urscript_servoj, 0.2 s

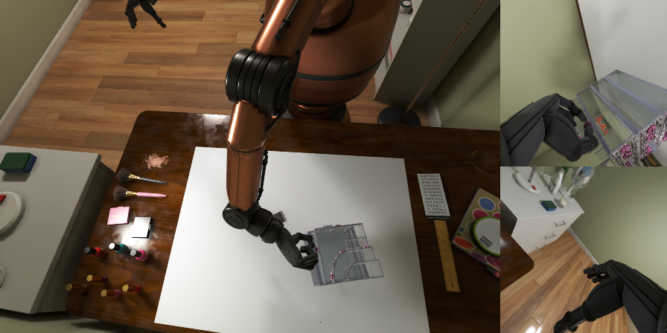R joints -45 64 -22 91 -70 17 98, 545 98 304, 0 0 -100, 100 0 0, 81, tips 13 -10 103, 18 89 104, 3 90 105, -11 90 102. L joints 69 75 -10 62 96 -69 -101, -7 681 129, -88 -25 -41, 27 -96 -1, 5, tips 15 -26 90, 15 -49 91, 5 -37 54, -8 -36 49. Torso joints 291. Camera 81 797 817, 14 -43 -89, -99 -14 -9
servoj([-0.7866, 1.1172, -0.3896, 1.5929, -1.2282, 0.3005, 1.7167]) # right
rq_move(0) # right
set_thumb([0.013, -0.010, 0.103]) # right
set_index([0.018, 0.089, 0.104]) # right
set_middle([0.003, 0.090, 0.105]) # right
set_ring([-0.011, 0.090, 0.102]) # right
servoj([1.2052, 1.3036, -0.1727, 1.0840, 1.6805, -1.1980, -1.7541]) # left
rq_move(240) # left
set_thumb([0.015, -0.026, 0.090]) # left
set_index([0.015, -0.049, 0.091]) # left
set_middle([0.005, -0.037, 0.054]) # left
set_ring([-0.008, -0.036, 0.049]) # left
set_torso([0.291])

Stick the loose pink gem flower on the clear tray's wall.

servoj([1.2185, 1.2368, -0.1603, 1.1803, 1.6548, -1.1046, -1.6570]) # left
rq_move(255) # left
set_thumb([0.015, -0.029, 0.089]) # left
set_index([0.016, -0.046, 0.090]) # left
set_middle([0.005, -0.038, 0.055]) # left
